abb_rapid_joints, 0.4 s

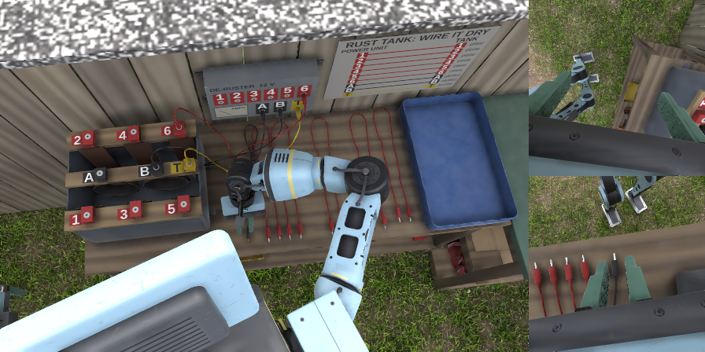R joints 110 52 -105 111 -72 78 69, 368 -220 868, -41 18 -89, 28 96 6, 22. L joints 144 71 -95 127 -68 102 -53, 356 317 1101, 0 -1 -100, 93 -36 0, 110. Torso joints 431. Base. Camera 123 -150 2075, 28 -15 -95, -45 -89 1
T_ROB_R: MoveAbsJ [110.4,52.4,-105.2,111.2,-71.8,78.5,69.2], vmax, fine, tool0;
T_ROB_R: g_MoveTo 21.5;
T_ROB_L: MoveAbsJ [144.2,71.1,-95.0,127.3,-67.5,102.2,-53.0], vmax, fine, tool0;
T_ROB_L: g_MoveTo 110.0;
Set_torso [430.7];
Set_base [0.0,0.0,0.0];

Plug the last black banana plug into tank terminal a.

T_ROB_R: MoveAbsJ [104.7,48.9,-106.5,100.9,-68.3,79.5,66.7], vmax, fine, tool0;
